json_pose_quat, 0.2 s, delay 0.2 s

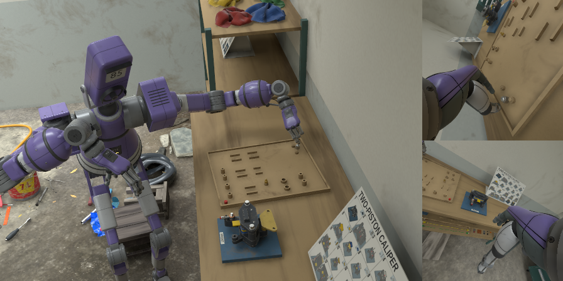R 481 -55 1089, 0 1 -100, 67 74 0, 96, tips 15 -12 123, 21 106 124, 4 106 125, -13 107 122. L 263 723 879, 22 35 -91, -89 46 -4, 15, tips 15 -25 125, 16 -68 125, 6 -43 74, -10 -41 66. Base. Camera 1690 -211 2014, -78 30 -55, 40 91 -7
{"right": {"position": [0.481, -0.055, 1.089], "rotation": [0.001, -0.361, -0.932, -0.003], "gripper": 0.096, "thumb": [0.015, -0.012, 0.123], "index": [0.021, 0.106, 0.124], "middle": [0.004, 0.106, 0.125], "ring": [-0.013, 0.107, 0.122]}, "left": {"position": [0.263, 0.723, 0.879], "rotation": [0.188, -0.514, 0.832, 0.092], "gripper": 0.015, "thumb": [0.015, -0.025, 0.125], "index": [0.016, -0.068, 0.125], "middle": [0.006, -0.043, 0.074], "ring": [-0.010, -0.041, 0.066]}, "base": [0.000, 0.000, 0.000]}

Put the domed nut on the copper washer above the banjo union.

{"right": {"position": [0.481, -0.054, 1.089]}, "left": {"position": [0.264, 0.721, 0.879], "rotation": [0.189, -0.524, 0.826, 0.091], "thumb": [0.015, -0.025, 0.124], "index": [0.015, -0.068, 0.125], "middle": [0.006, -0.044, 0.074]}}
